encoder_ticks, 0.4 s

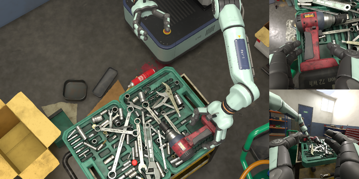R joints -16 74 37 102 125 59 -137, 488 439 932, 26 95 18, 96 -28 6, 75, tips 0 -49 176, 15 48 178, -15 47 178. L joints 55 53 -12 32 9 81 -7, 567 861 785, 54 -6 -84, -7 -100 3, 84, tips 0 54 176, 15 -53 178, -15 -53 178. Torso joints 344. Camera 1031 1159 2329, -21 -36 -91, -82 57 -3
1860,2891,2470,3206,3470,2723,488,75,0,-49,176,15,48,178,-15,47,178,2679,2649,1912,2407,2156,2969,1963,84,0,54,176,15,-53,178,-15,-53,178,344

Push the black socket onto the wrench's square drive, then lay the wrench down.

1861,2890,2470,3207,3470,2723,488,75,0,-49,176,15,48,178,-15,48,178,2678,2638,1910,2409,2151,2979,1962,85,0,53,176,15,-53,178,-15,-53,178,344
